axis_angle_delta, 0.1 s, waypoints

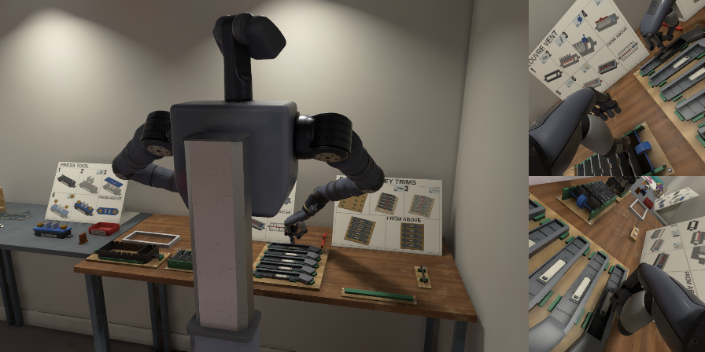R 543 -52 44, 0 0 -100, 0 100 0, 0, tips 22 45 80, 17 49 125, 6 44 74, -10 40 67, -22 39 60. L 380 150 124, 0 0 -100, -100 4 0, 44, tips 15 -18 124, 21 -76 125, 4 -76 125, -13 -77 122, -28 -79 109. Base. Camera -929 -317 705, 94 24 -25, 25 -97 -2

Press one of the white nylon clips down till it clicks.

right position: 0.0 0.0 -0.9; rotation: 0.16 -0.53 0.83 0.2; thumb: 0.0 0.0 0.0; index: 0.0 -0.1 0.0; middle: 0.0 0.0 0.0; ring: 0.0 0.0 0.0; little: 0.0 0.0 0.0
left position: 0.0 0.0 0.0; rotation: 0.08 0.04 -1.00 0.5; gripper: 4.5; thumb: 0.0 0.0 0.0; index: 0.0 0.0 0.0; middle: 0.0 0.0 0.0; ring: 0.0 -0.1 0.0; little: 0.0 0.0 0.0
base: 0.0 0.0 0.0
